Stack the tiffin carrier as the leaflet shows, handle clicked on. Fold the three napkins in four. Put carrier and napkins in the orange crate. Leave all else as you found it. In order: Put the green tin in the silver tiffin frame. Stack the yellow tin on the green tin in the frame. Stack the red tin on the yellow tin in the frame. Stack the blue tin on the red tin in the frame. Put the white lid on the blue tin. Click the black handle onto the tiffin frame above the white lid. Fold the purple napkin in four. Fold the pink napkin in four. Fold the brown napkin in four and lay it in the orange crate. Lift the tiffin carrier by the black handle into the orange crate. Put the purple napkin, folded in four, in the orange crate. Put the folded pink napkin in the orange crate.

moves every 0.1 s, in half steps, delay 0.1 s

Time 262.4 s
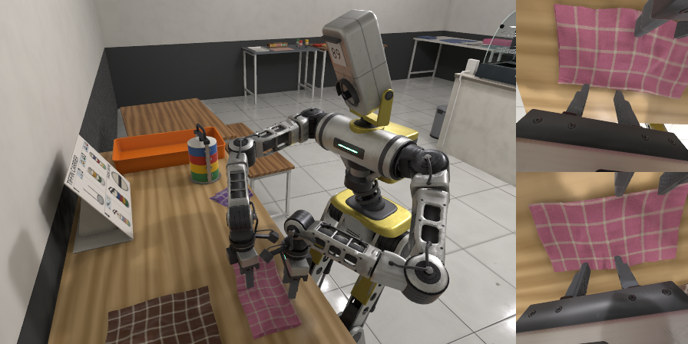C529 R491684418507600502534499406045e485616490 L518684413491600497481501598045e585637376

R512514465500510496500 L480512525500488507500
R507510475501508497500 L485508518500492504500
R504506486 L493504511499496503500
hold
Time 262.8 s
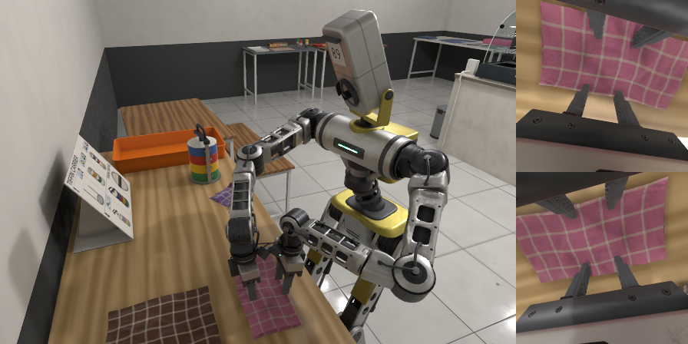C529 R493686412510599503527500404045e492619482 L514686418487599496473500596045e581640380

R500500500 L500500500
hold
hold
hold
R498514501 L499512498
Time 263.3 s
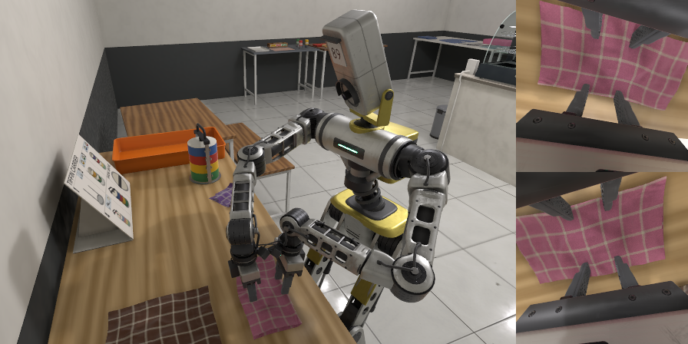C529 R493687411510599503527500404045e493619481 L514687418486599496473500596045e581640380

R498528501 L499526498
R498532501 L502528499
R500524500 L500522500e502502499
R500514500 L500516500
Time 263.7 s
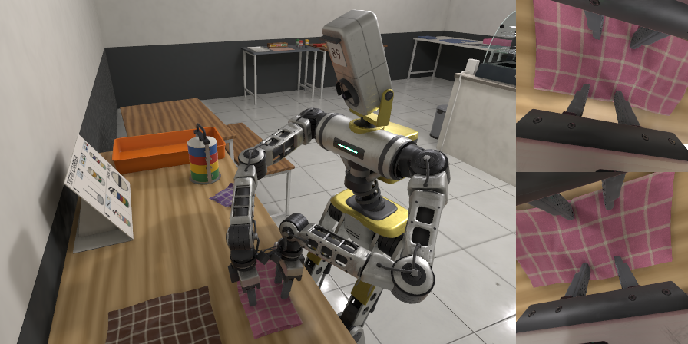C529 R493692412510599503527500404045e494621480 L514691418486599496473500596045e582642381

R500508500 L500510500
R500508500
hold
hold
R500508500500500500490 L502506499500500500490
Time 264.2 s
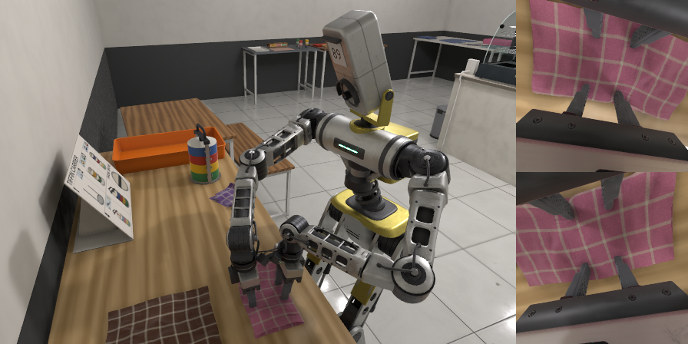C529 R493692411510599503527500404045e494622480 L514692418486599496473500596045e582642380

R500508500500500500490 L502506499500500500490
hold
L501506497
R501508502499500498492 L501506497499500498492
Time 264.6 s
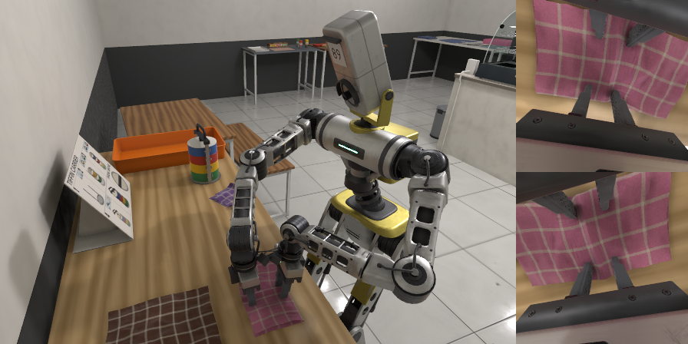C529 R493692411510600502527500404035e494622480 L514692418486599496473500596035e582642380

hold
hold
hold
R500508500502500499490 L501506497499500498490
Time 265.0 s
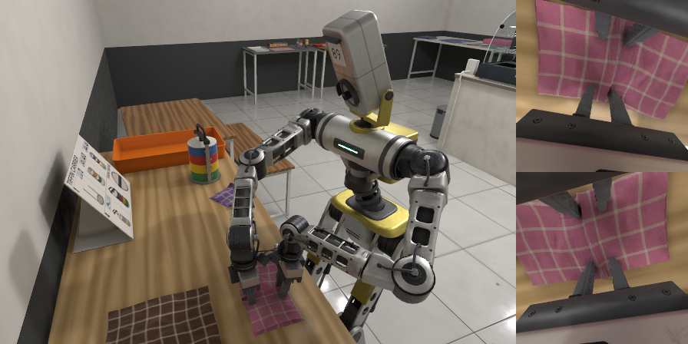C529 R493692411510600502527499404028e494622481 L514692418486599496473500596027e582642380

hold
hold
hold
R500508500500500500491 L502506499500500500491
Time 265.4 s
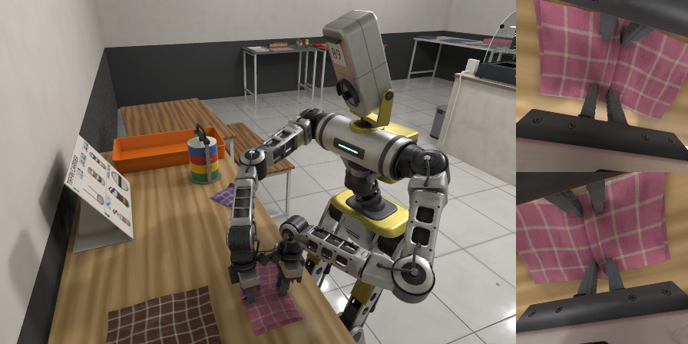C529 R493692411510599503527500404018e494622480 L514692418486599496473500596018e582642380

hold
hold
hold
R500508500499500498495 L502506499501500497495
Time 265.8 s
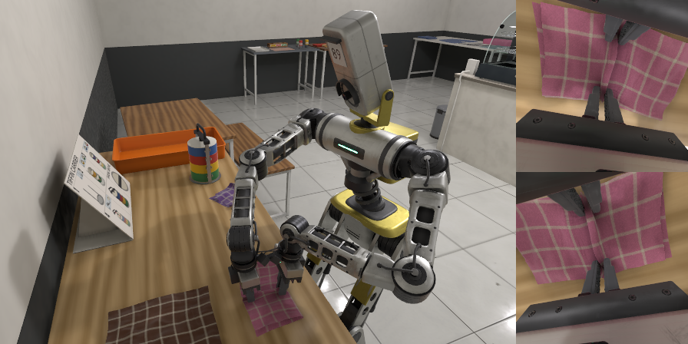C529 R493692411509600502527500404009e494622480 L514692418486599496473500596010e582642380

L502506499501500497495
R498508501
hold
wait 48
R498508501500500500510
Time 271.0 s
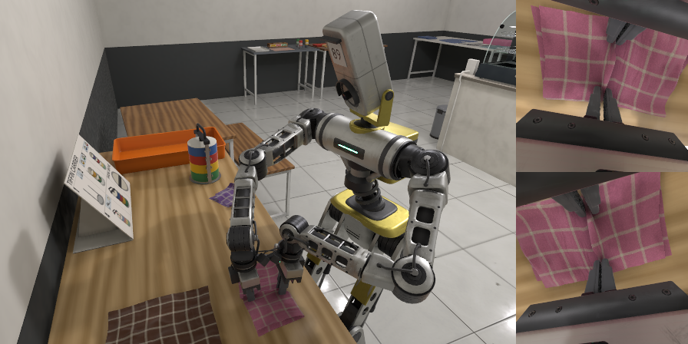C529 R493692411510599502527499404002e494622480 L514692418486599496473500596007e582642380

hold
hold
hold
R499508503502502499512
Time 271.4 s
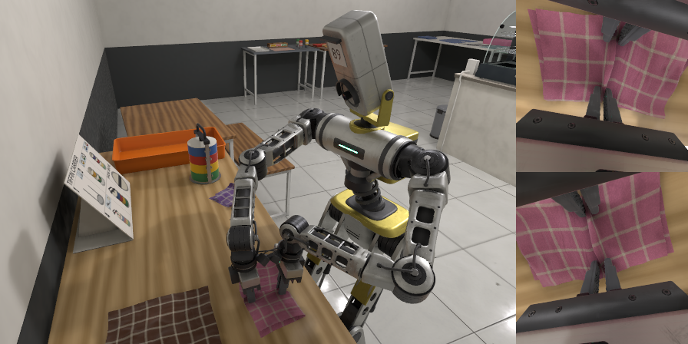C529 R493692411510599502527499404012e494622481 L514692418486599496473500596007e582642380

hold
hold
R497508502
R497508502501500502512
hold
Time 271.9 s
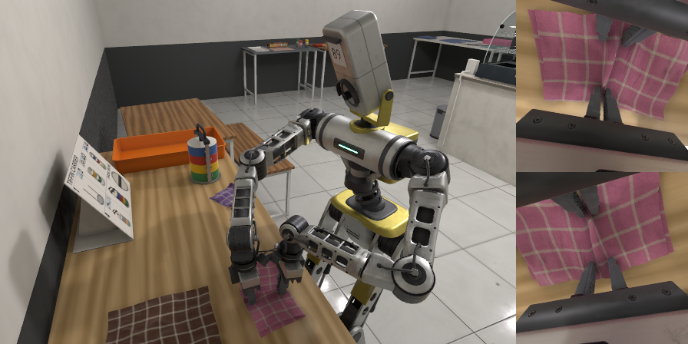C529 R493692411510599502527499404023e494622480 L514692418486599496473500596007e582642380

hold
hold
R498502504502500499505 L502506499500500500500
R498494504 L502502499499500503500
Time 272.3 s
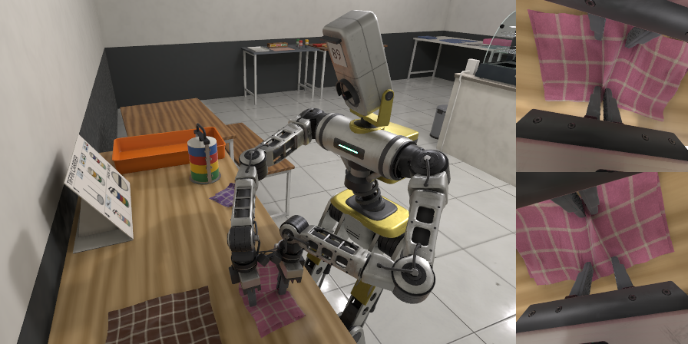C529 R493692411510600502527499404035e494622480 L514692418486599496473500596007e582642380

R499486503500500500506 L502498499497498506500
R503478501 L500492500495498512500
R505480501 L500484500496500516500
R507486500 L500480500497500518500
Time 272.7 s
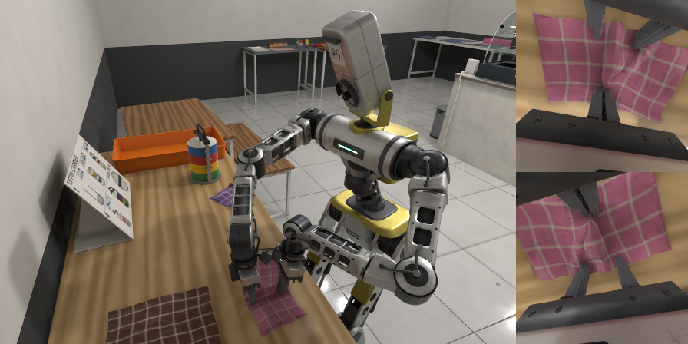C529 R493690412510599502527500404046e493621481 L514691417481598494473500596003e584642380

R508492502 L500482500496500516500
R505496501 L500484500495500515500
R503500501 L500488500495502512500
hold
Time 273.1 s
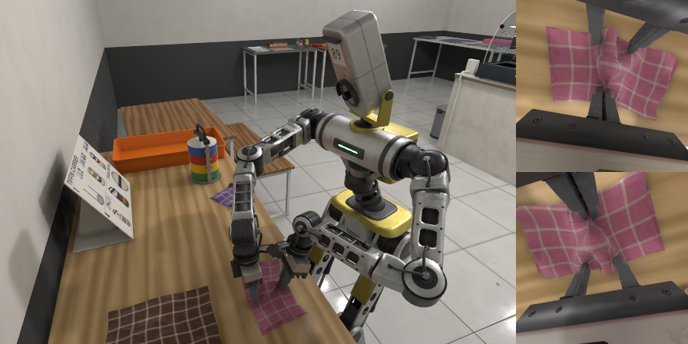C529 R494688412510599502527500404046e492619482 L514687418469595491473500596003e587642378

hold
hold
R505500501500500500497
R513502502500500500496
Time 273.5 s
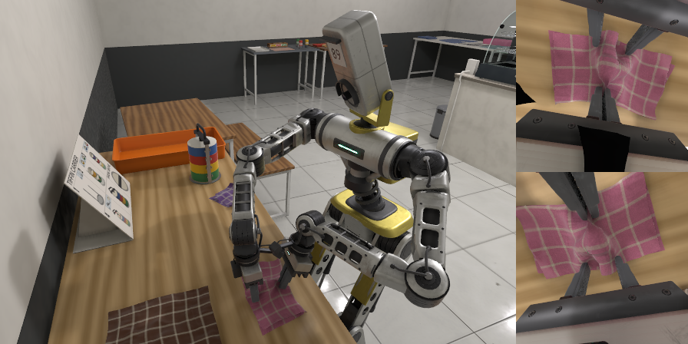C529 R495688412510599502527500404046e492619482 L514687417467594490473500596003e588642378

R514508504
R513514502
R508520502500500500497
R504524500
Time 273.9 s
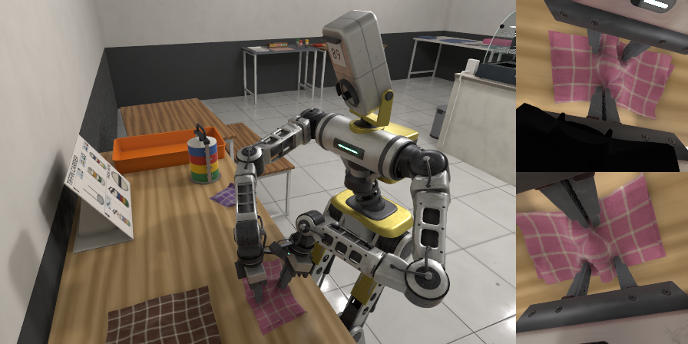C529 R497690413510600503527500404039e492620482 L514687417467594490473500596003e588642378

R500520500
R500512500
R500508500
hold
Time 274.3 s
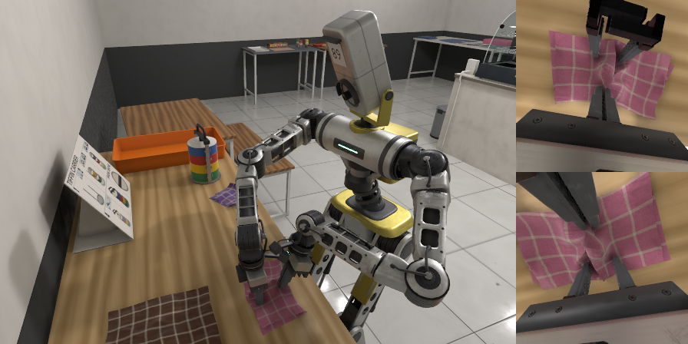C529 R498692413509600502527500404039e493622482 L514687418467594490473500596003e588642378

hold
R500508500499500498490
hold
hold
hold
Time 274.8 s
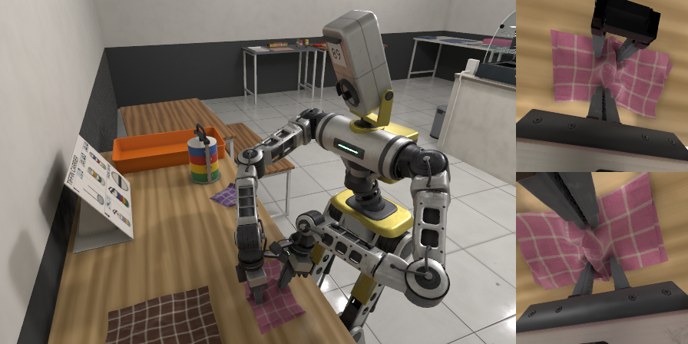C529 R498692412510599502527499404029e493622482 L514687418467594490473500596003e588642378

R500508500500500500490
hold
hold
hold
R501508502502500499490
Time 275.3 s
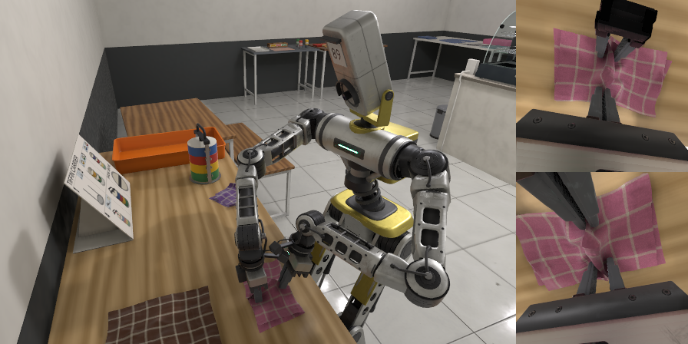C529 R498692412510600502527499404019e493622482 L514687418467594490473500596003e588642378

hold
hold
hold
R501508502500500500495
R501508502500500500495
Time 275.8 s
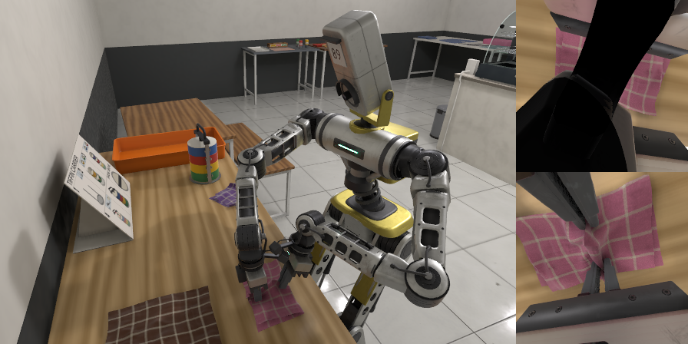C529 R498692412510599502527500404010e493622482 L514687418467594490473500596003e588642378

hold
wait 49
R501500502 L500494500502500499500
R501490502 L500486500501500497500
R500474500 L502474499501500495500
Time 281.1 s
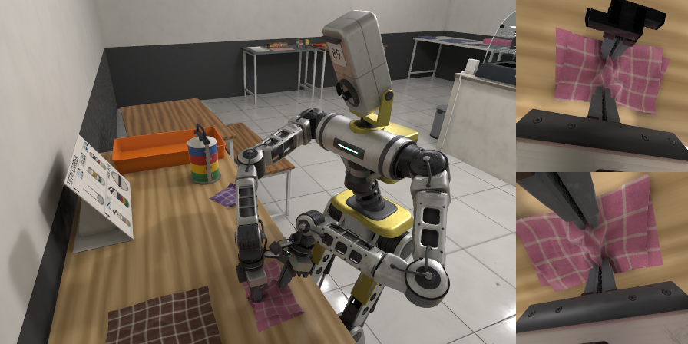C529 R498692412510600502527499404003e493622482 L514687418467594491473500596003e588641378

R499460498 L502466499501500495500
R497450499500502500500 L499458498501504495500
R497444499500504500500 L498450497501506495500
R495440499500506500500 L499446494501508495500
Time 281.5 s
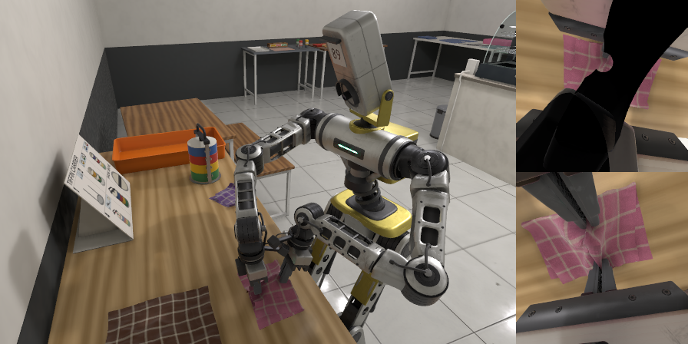C529 R498685412510599502526500404003e491618482 L514679417471595492474500597003e586639377

R494440497500508500500 L498448492500508496500
R494440497499508498500 L495450491500508496500
R492440498500508500500 L494452490501510495500
R491446496500512500500 L492456486501514497500
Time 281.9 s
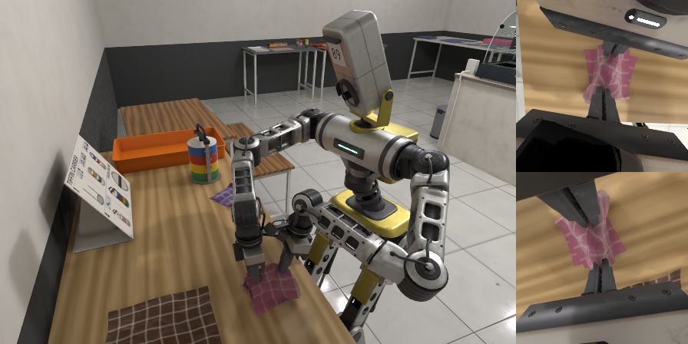C529 R496672412510599501521499402003e489611483 L514668416473596494480501598003e583633375

R490454494500518500500 L490462483500516500500
R487462494502520499500 L488470484500518500500
R485466495502520499500 L488472484500520500500e500476493
R488472495500518500500 L489476485500518500500
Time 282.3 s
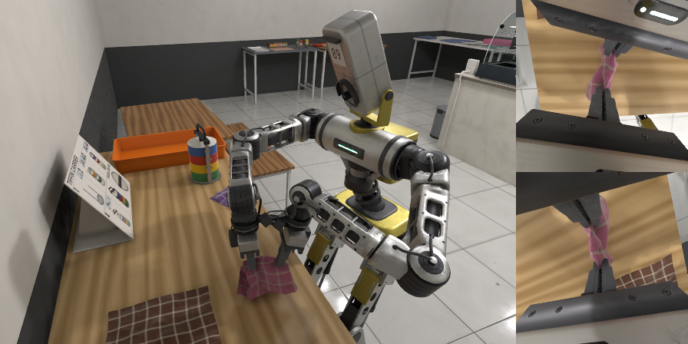C529 R494662411510599501510500400003e489606483 L512660413474597497491500600003e582628374

R489478497500516500500 L490482487500514500500
R492486498500512500500 L492488491500510500500
R494490497500508500500 L496490493500506500500
R499494498500504500500 L498494497
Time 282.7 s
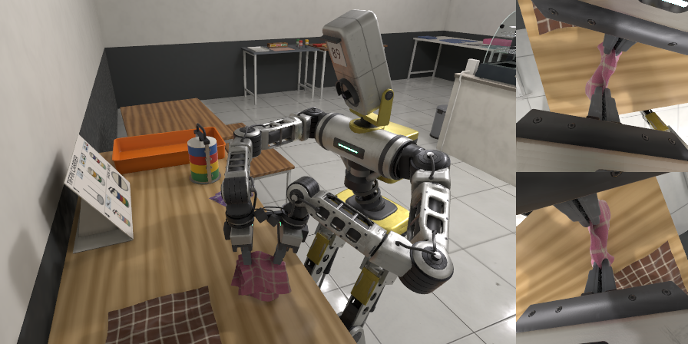C529 R492657410510599500498500400003e490603483 L510656410474597500502500600003e582625373

L499498498
R500500500
hold
hold
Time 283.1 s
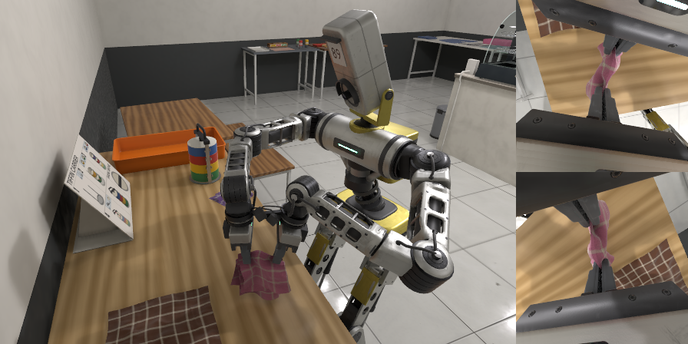C529 R491656410510599499496500400003e490603482 L510655409474597501503500600003e582625373

B500500497
L500500500500502500500 B500500488
B500500475
L498500501 B500500462
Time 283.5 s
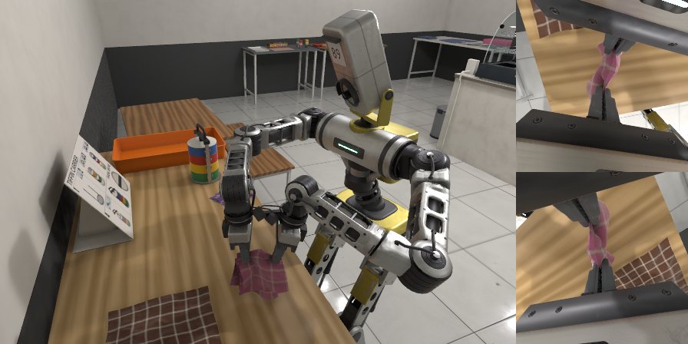C529 R491656411510599499496500400003e490603484 L509655410474597501504500600003e580625373

R499500503500502500500 B500500451
R499500503 L499500503 B500500441
B500500433
R498500501 B500500427
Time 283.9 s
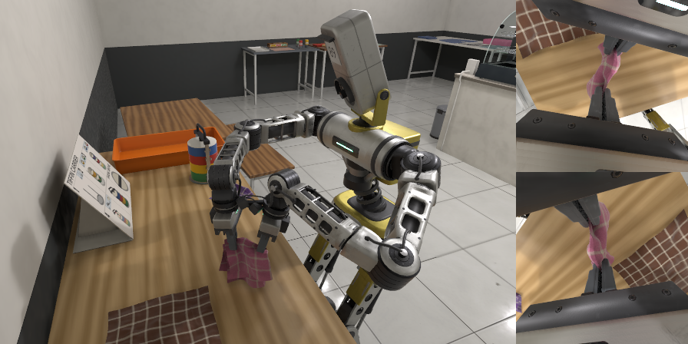C529 R480656426510599498481500402003e489603498 L498655422475597505519500598003e564625375

B500500424
B500500423
B500500424
B500500427
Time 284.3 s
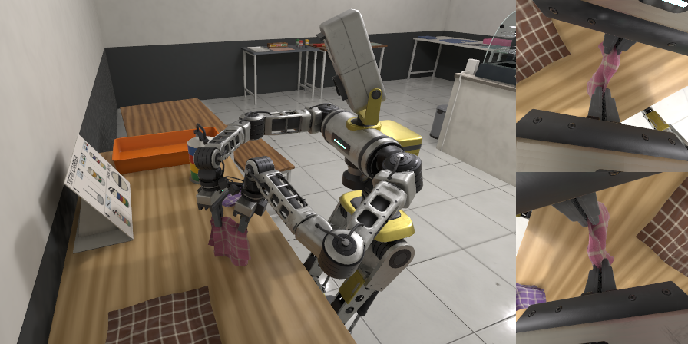C529 R468656452509599496459500409003e493603520 L485655444476597510540500591003e539625384

L500500500 B500500433
B500500442
B500500452
B500500463
